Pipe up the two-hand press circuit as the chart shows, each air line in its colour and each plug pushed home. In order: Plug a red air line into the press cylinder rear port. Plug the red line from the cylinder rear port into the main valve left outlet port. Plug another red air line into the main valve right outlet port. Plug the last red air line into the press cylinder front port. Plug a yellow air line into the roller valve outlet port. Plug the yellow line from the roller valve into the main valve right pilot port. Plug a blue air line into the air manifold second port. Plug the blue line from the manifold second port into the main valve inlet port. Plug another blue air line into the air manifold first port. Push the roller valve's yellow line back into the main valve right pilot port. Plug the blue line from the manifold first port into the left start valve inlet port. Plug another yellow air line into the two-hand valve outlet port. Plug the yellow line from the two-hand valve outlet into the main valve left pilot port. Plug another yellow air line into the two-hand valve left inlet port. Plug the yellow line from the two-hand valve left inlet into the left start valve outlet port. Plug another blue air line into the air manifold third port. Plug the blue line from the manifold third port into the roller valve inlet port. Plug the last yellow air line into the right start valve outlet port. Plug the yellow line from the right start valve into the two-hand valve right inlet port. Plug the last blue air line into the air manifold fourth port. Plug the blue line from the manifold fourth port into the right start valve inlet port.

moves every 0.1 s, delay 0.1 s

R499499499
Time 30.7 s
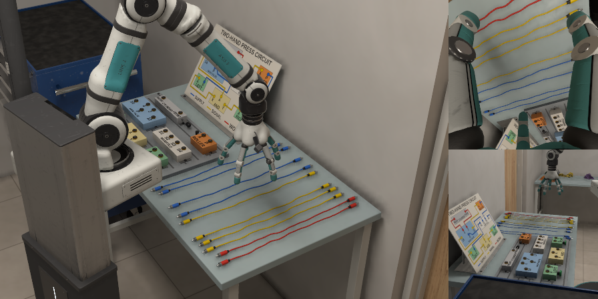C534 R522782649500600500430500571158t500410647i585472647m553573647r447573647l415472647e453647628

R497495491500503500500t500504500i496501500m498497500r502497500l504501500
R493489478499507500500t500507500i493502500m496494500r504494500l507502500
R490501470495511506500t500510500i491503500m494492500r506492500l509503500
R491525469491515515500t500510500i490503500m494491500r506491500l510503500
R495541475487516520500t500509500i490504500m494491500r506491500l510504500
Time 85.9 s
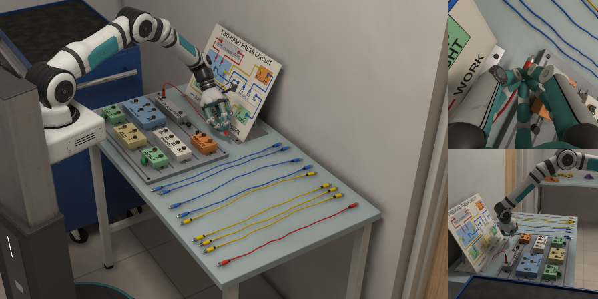C534 R501824768534576444407520470007t500489647i511496647m507509647r493510647l489496647e430712740

Rt500501499m499499499l503502499
Rr501496499
R499488499501501497500l504502498
R497470500503502494500r502495498l504502498
R490456504507504487500l505503497
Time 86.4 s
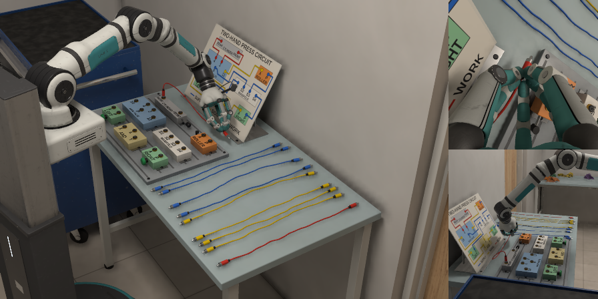C534 R501820768536575445407523471008t500488647i511496648m507510648r493510648l488496648e429706739

R482451508512506479500r502495497
R472457514515505476500
R463468519518504476500r502495497l505504497
R460477522521503479500r502494497
R460483523523502482500l505504496
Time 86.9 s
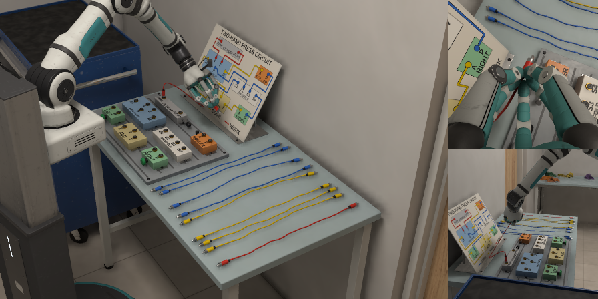C534 R487798776561569461423563490007t500488647i511496648m507510648r494510647l489496648e411681737

R460486521525502486500l506504496
R461486520527502489500
R462486520529502492500r502494496l506505496
R463487520531502495500r502493496
R463487520532502498500
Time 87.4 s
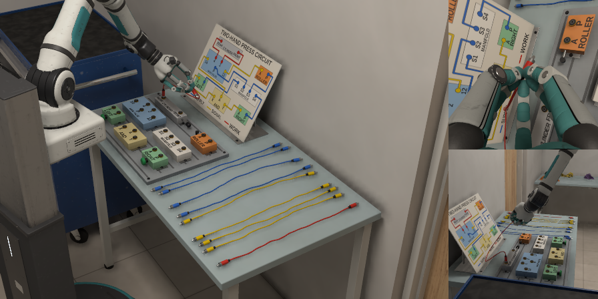C534 R466791790576565493440574529007t500488647i511496648m507510648r494509647l489496647e396669733

R463488521532503502500l506505496
R462490521531503505500
R462492521531503508500l507506496
R461495522530504512500
R460498523528504515500
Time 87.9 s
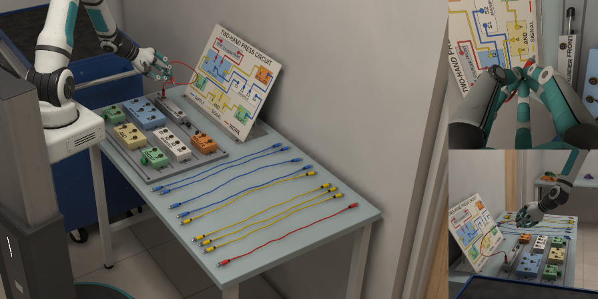C534 R444786803572564528438539568007t500488647i511496648m507510648r494509647l489496647e387662728

R462510522525505516500r501492496
R466526520521507519500l507506495
R475537515516508519500
R487541508512509517500
R494539503507507513500
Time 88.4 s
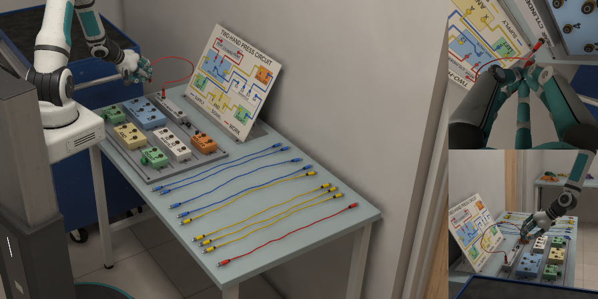C534 R426798815555570546444490583007t500488647i511496648m508510648r494509647l490496647e385668735

R497532500502504507500
R498520499500501503500r501491496
R499508499l508506495
Rr500491496
hold
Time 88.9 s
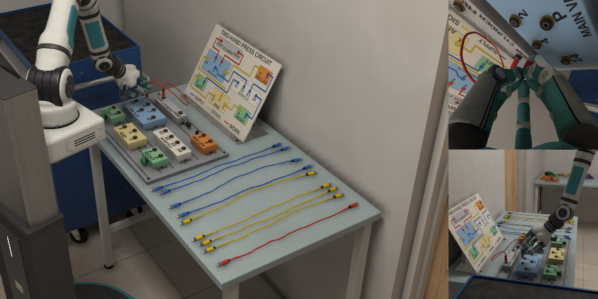C534 R425811816551573545450482585007t500488647i511496648m508510648r494509647l490496647e386674740

Rl508507495
hold
R500499498499500500500
R499502495498500499500
R499505493498499498500
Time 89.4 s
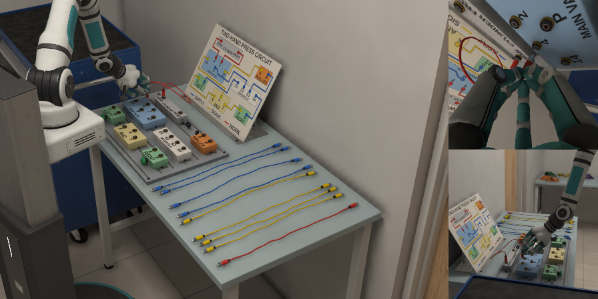C534 R425811815551574545450483585007t500488647i511496648m508510648r494509647l490496647e386674740

R500507497
R502507503r500491496l508507494
R502505502
R500503499r500490496
R499501498
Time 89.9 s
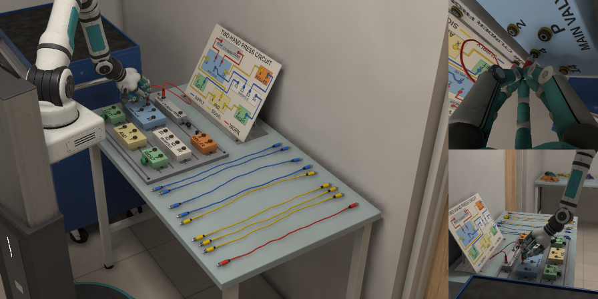C534 R425814815552574544449485585007t500488647i511496648m508510648r494509647l490496647e386677743

Rl509507494
R500500498
Rr500491496
R500500498499500501500
R501499498497500503500l510508494
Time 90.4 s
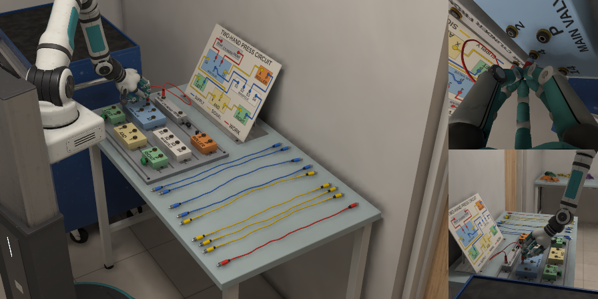C534 R425815815552574544449485585007t500488647i511496648m507510648r494508647l489496647e386677743

R501499498495500506500
R501500498494500507500
R501500498494500507500
R500502499496500505500l510508493
R500505498
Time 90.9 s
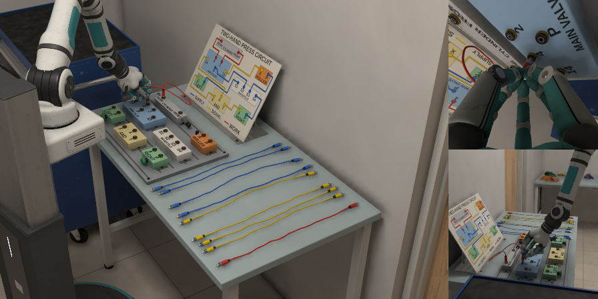C534 R425815815544582537451487586007t500488647i511496648m507510648r494508647l490497647e389675741

R500507498
R501508498
R501509497
R500509497l511508493
hold
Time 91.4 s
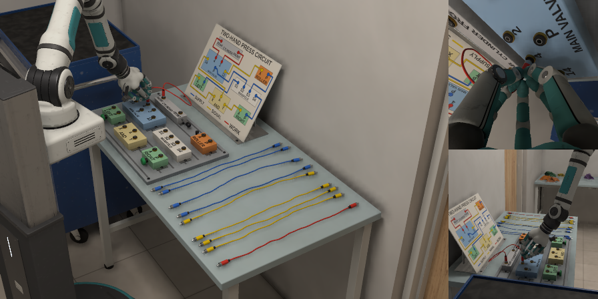C534 R425817815543582537451487586007t500488647i511496648m507510648r493508647l489497647e389677742

hold
R501500497
R501496498l512507492
R501495499
R500494499r501490496
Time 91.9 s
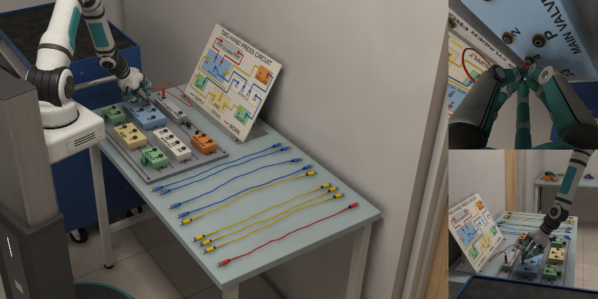C534 R425816815543583536451488586007t500488647i511496648m507510648r494508647l490497647e389676741

hold
R500496498
Rr500491496l511508492
hold
Rt500500499i500500499m499500499r499493496l509508493
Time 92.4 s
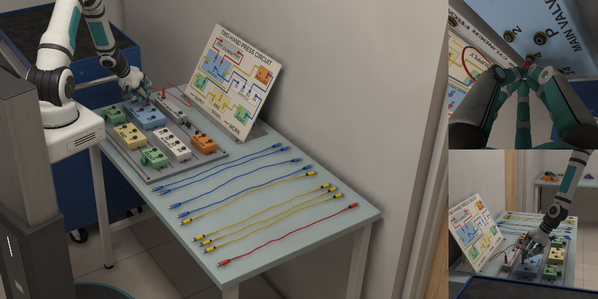C534 R425815815543583536451488586006t500488647i511496648m508510648r495508647l491496647e389675741

R500498499t500497499i503499499m501503499r496496496l505507493
R500499499t500493499i506498499m503505499r493500496l500506493
R500499498t500491500i509497499m505508499r490504497l495504494
Rt500492500r489505498l493503495
Rr489506500l493503497
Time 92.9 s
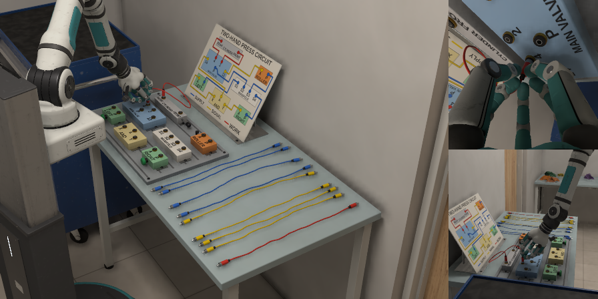C534 R425816815543583536451488586022t500479647i518494646m512516646r489512643l487497642e389676741

R499497498r491505501l493501500
R498499497r495505502l493499502
R498500496r502503503l494498504
R497500496r505502502l495497504
R497500496r505500502l496497504
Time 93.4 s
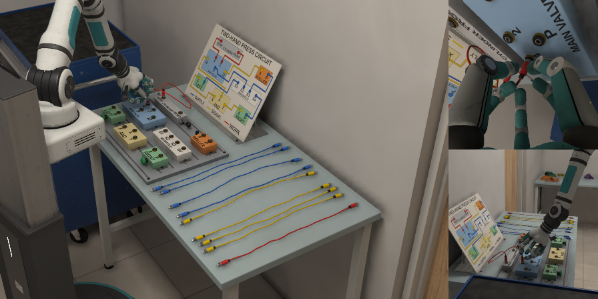C534 R424815814543583536451488586030t500478646i521493646m513518646r484519646l479497643e388675741

Rl497496504
Rl499497502
R500499498l502498501
hold
hold
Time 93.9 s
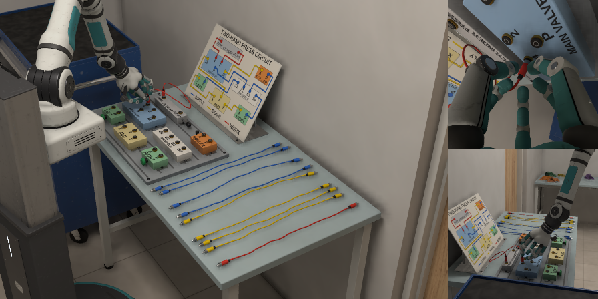C534 R424816814543583536451488586029t500478646i521493646m513518646r486518647l478493647e388675741

hold
hold
R500496498
R500481498502500500500
R501463497504500499500
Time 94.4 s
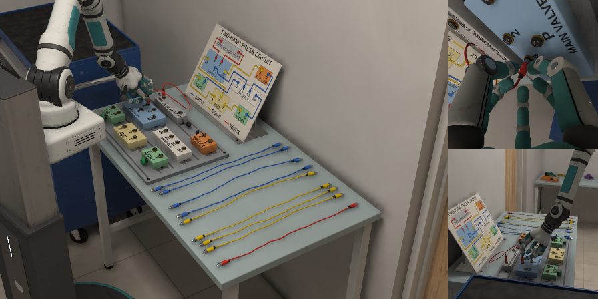C534 R424812814543582537451487586029t500478646i521493646m513518646r486518647l478493646e388673739

R502450494504498496500
R504445489502496493500
R509450476498496492500
R516461462494497491500
R522478451489499491500
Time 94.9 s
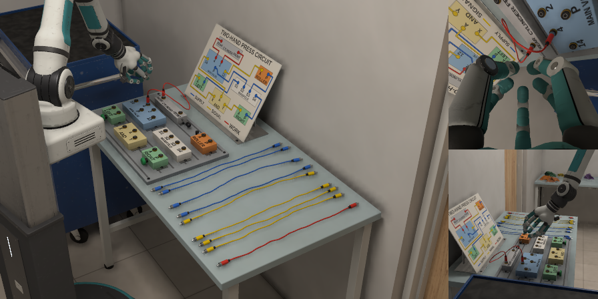C534 R428786804550577540444494583029t500478646i521493646m513518646r486518647l478493646e385656720

R525493445486500491500
R526500443483499492500
R526503442482500493500
R526506442480500494500
R526508443479500495500
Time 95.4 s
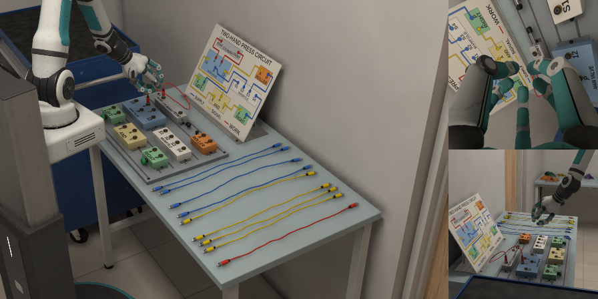C534 R442786772560578516444527578029t500478646i521493646m513518646r486518647l478493646e388651710

R526510444478501496500
R526512444476502498500
R526513444476502501500
R526513443476503503500
R526513443476504504500
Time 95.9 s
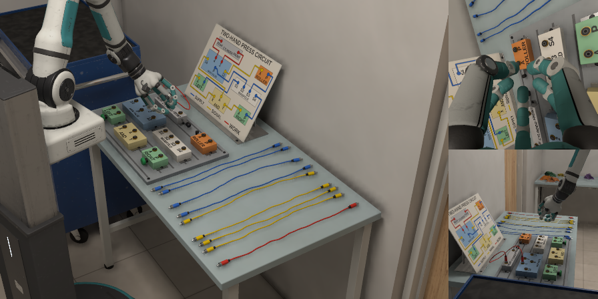C534 R456792741561577481446558561029t500478646i521493646m513518646r486518647l478493646e396653711

R526513444477505506500
R526513444478506509500
R527513444479508511500
R527513444481509513500
R527513443483510514500
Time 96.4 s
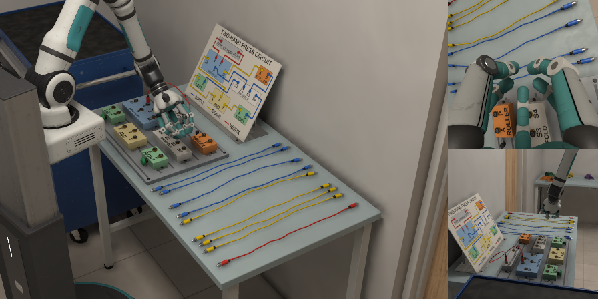C534 R470799710542572445440568542029t500478646i521493646m513518646r486518647l478493646e414661713

R527512442486511515500
R527512443489511516500
R527513443492512516500
R527513443494513516500
R527512442497513515500
